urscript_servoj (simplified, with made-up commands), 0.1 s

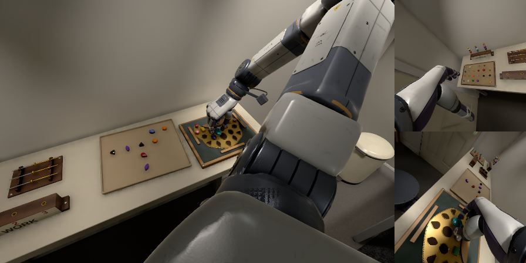R joints 11 119 -65 102 -4 46 59, 281 -535 64, 0 0 -100, 57 82 0, 11, tips 15 28 124, 15 65 125, 7 44 71, -10 41 63, -22 40 57. L joints 98 52 -62 101 74 -97 43, 568 262 377, 0 0 -100, -100 0 0, 96, tips 15 12 123, 21 -106 124, 4 -106 125, -13 -107 122, -28 -104 102. Torso joints 695. Head -59 46. Camera 91 -69 568, 36 -60 -72, -86 -51 0
right: servoj([0.1942, 2.0742, -1.1349, 1.7801, -0.0683, 0.7985, 1.0239])
right: rq_move(225)
right: set_thumb([0.015, 0.028, 0.124])
right: set_index([0.015, 0.065, 0.125])
right: set_middle([0.007, 0.044, 0.071])
right: set_ring([-0.010, 0.041, 0.063])
right: set_little([-0.022, 0.040, 0.057])
left: servoj([1.7155, 0.9050, -1.0854, 1.7543, 1.2875, -1.6991, 0.7575])
left: rq_move(0)
left: set_thumb([0.015, 0.012, 0.123])
left: set_index([0.021, -0.106, 0.124])
left: set_middle([0.004, -0.106, 0.125])
left: set_ring([-0.013, -0.107, 0.122])
left: set_little([-0.028, -0.104, 0.102])
set_torso([0.695])
set_head([-1.0299, 0.8021])

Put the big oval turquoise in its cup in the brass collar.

right: servoj([0.2104, 2.0597, -1.1809, 1.7342, -0.0695, 0.8454, 0.9683])
right: rq_move(234)
right: set_thumb([0.014, 0.030, 0.124])
right: set_index([0.014, 0.064, 0.125])
right: set_middle([0.007, 0.044, 0.072])
right: set_ring([-0.010, 0.041, 0.064])
right: set_little([-0.021, 0.040, 0.057])
set_head([-1.0272, 0.8022])
